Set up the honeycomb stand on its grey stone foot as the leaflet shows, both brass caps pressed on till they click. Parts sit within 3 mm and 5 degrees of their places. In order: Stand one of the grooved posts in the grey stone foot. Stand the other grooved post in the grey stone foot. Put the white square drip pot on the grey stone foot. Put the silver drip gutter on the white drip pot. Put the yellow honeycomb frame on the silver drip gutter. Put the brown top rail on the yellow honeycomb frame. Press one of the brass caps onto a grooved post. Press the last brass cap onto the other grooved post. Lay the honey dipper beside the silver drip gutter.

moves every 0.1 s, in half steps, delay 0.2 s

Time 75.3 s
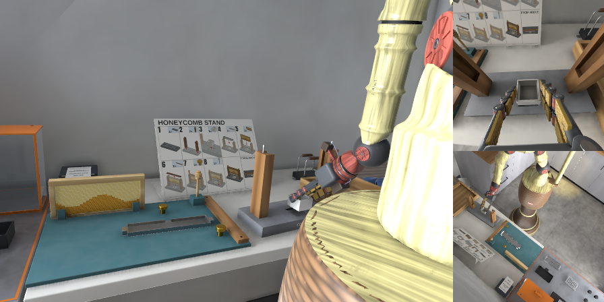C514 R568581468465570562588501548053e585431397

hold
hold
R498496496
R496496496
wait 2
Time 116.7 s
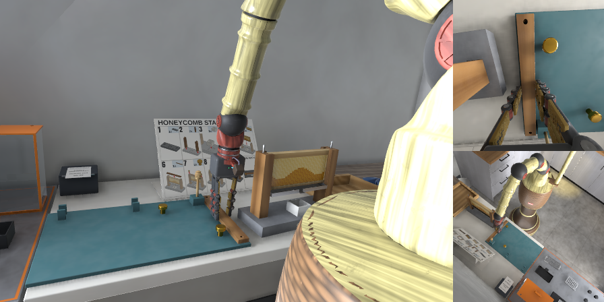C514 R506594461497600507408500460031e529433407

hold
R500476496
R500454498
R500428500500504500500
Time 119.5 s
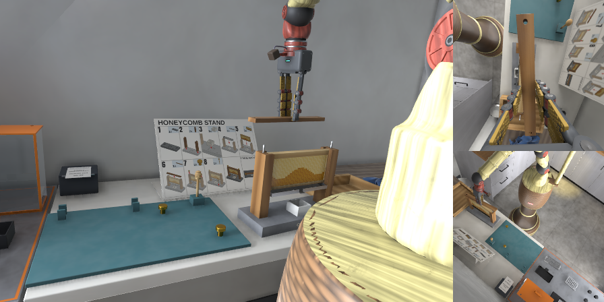C514 R554518477505600505445499583031e559395383

R510540496502502498500
R498520496
hold
R500494496
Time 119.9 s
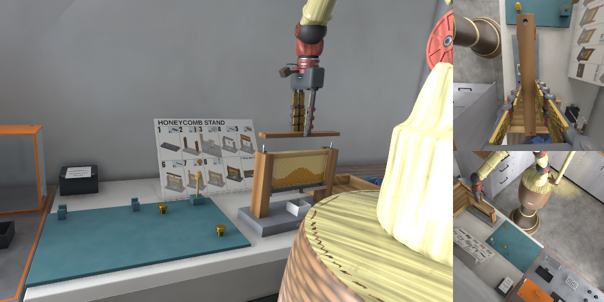C514 R563529477506600504452499588031e562398387

Re500502516
hold
R500498498
hold
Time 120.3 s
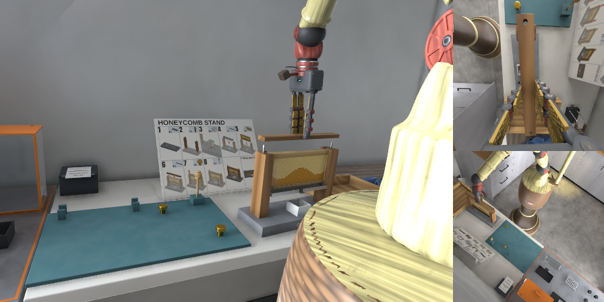C514 R563530476506600505452499588031e562398388

R500502496
R500508496
R500510496
R500508498
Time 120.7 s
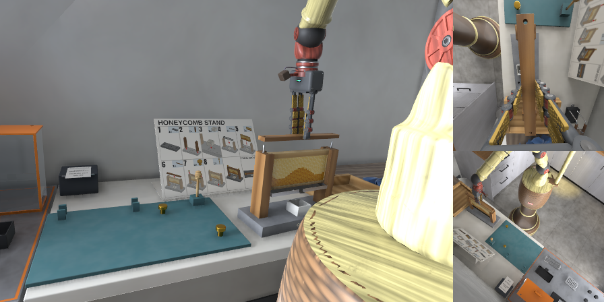C514 R563531477506600505452499588031e562398388

R500510498
R500512496
R500516496
R500520496
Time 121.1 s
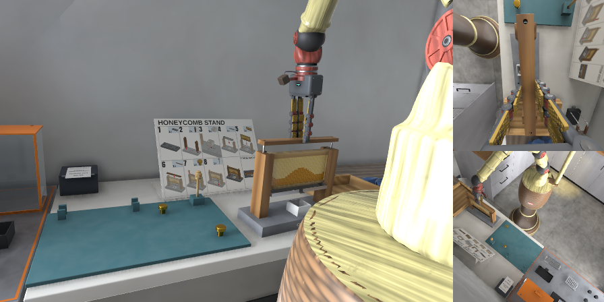C514 R563534477506600505452499588031e562400390

R500516496
R500510498
R500504498
R500504496
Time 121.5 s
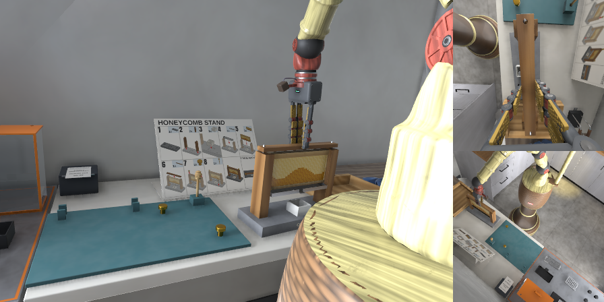C514 R563538476506600505452499588031e562402392

hold
hold
R500500496500500500513
hold
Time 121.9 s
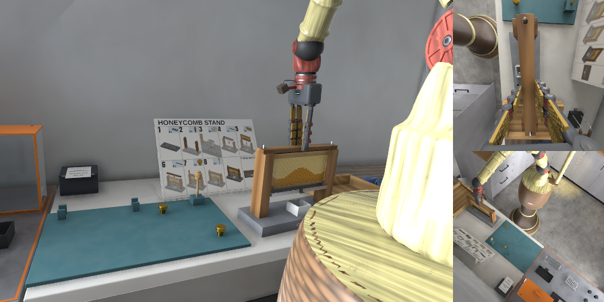C514 R563539477506600505452499588031e562402392

hold
hold
hold
hold
hold
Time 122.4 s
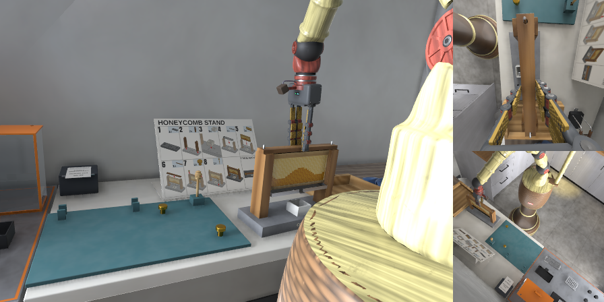C514 R563540477506600504452499588037e562403393

hold
R500486496
R500468496
R496454488
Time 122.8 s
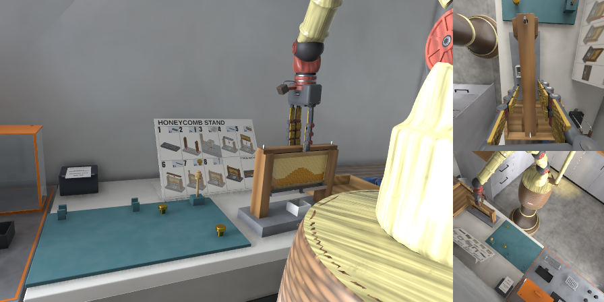C514 R563540476506600505452499588044e562403392

R492448470500500502500
R487454444498504506506
R483468418494508514500
R479486402488512520500
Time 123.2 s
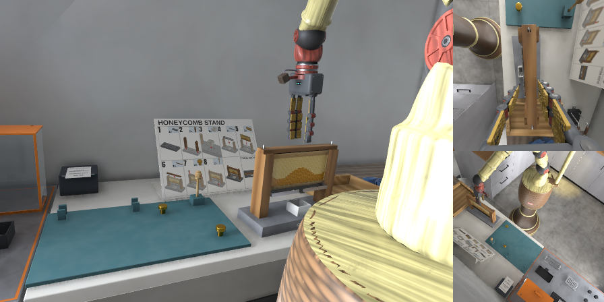C514 R561531473505600505452498588044e562398387

R477502398486516526500
R471516400486518528500
R467526402488518528500
R461538410488518528500
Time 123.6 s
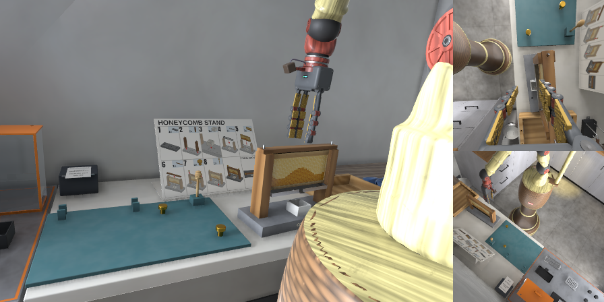C514 R557529453490600498461498592050e564391376

R457550418490518530500
R451560432490518530500
R444568449492520528500
R438576469494520528500e501546564
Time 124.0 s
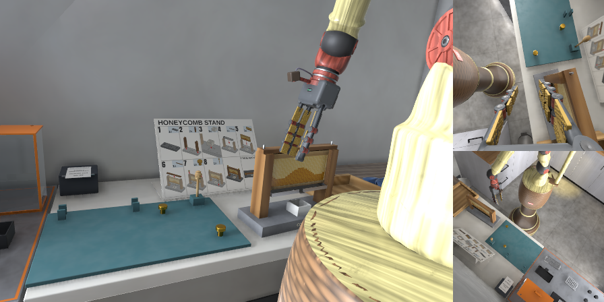C514 R548539435470595493474499596050e566391373

R432578485496520528500e499558574
R430578499496522526500e495568576
R430578505498522526500
R430574511500522526500
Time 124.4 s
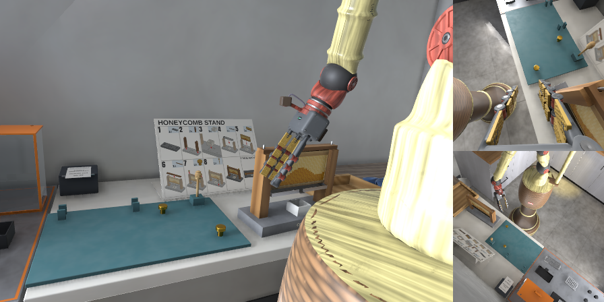C514 R535555430451587494488500599050e567399384

R430572513502522526500
R434570515502520522500
R440566513502514514500
R454556508502508508500
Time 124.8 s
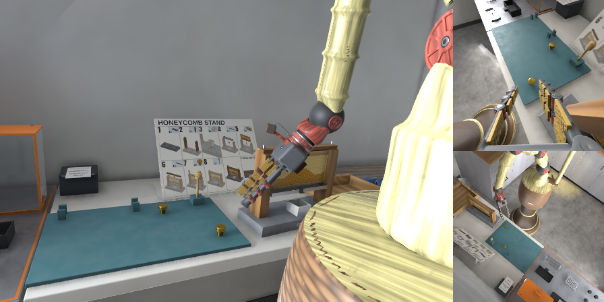C514 R520571433436577502503500600050e565415397

R472542502
R488526498
R496512498502502500500
R500502498
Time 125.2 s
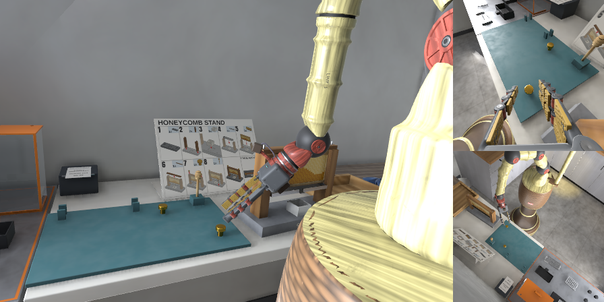C514 R511582435433574505507500600050e560428405

hold
hold
R496508498
R492518498
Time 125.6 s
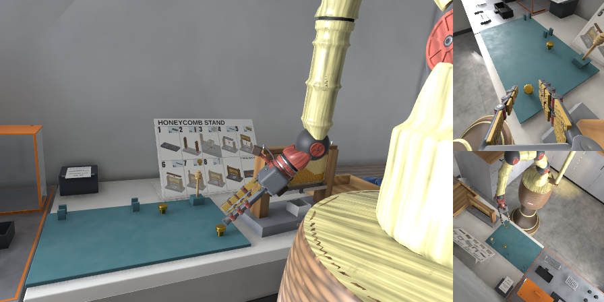C514 R511583435433574506508500600050e559430405

R488528498
R486530500
R488526498
R492518500
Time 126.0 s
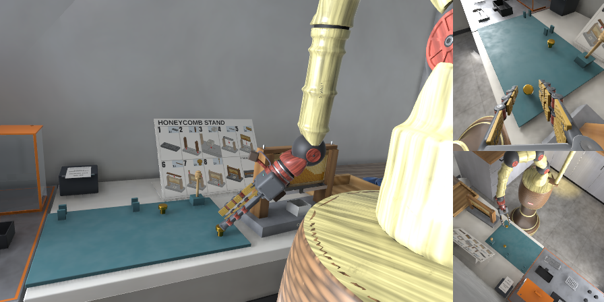C514 R509588435433574505508500600050e558433407

R496508496
hold
hold
R500498498500500500460
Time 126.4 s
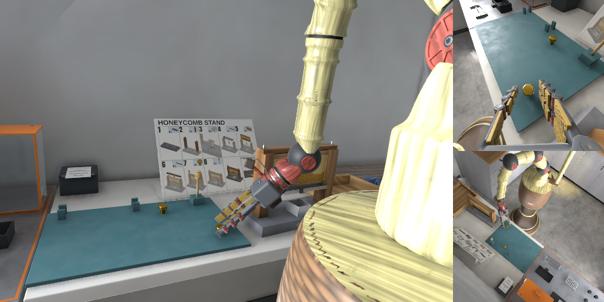C514 R507591436433574506508500600050e557438409

R500498498500500500460
R500496498500500500460
hold
hold
